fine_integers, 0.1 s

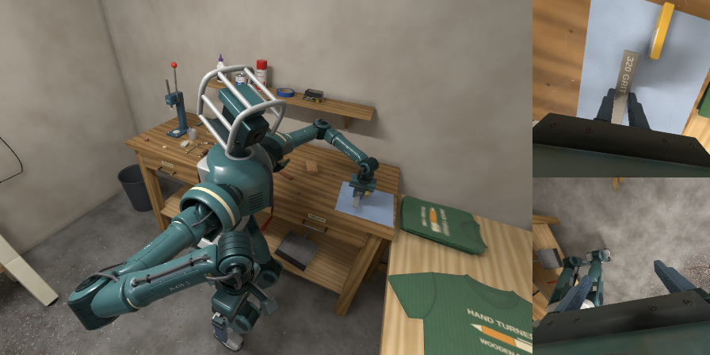R 268 -398 260, 0 0 -100, 0 -100 0, 110. L 440 426 59, -1 21 -98, 100 6 0, 23. Base. Camera 424 -623 836, -34 73 -59, 89 45 5
26804,-39828,25972,31408,7,21,11000,43962,42604,5899,-20402,-21754,-2137,2300,0,0,0

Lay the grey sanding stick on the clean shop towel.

26871,-39845,25944,31408,5,6,11000,47122,42451,4699,-20399,-21730,-2141,0,3,1,-1
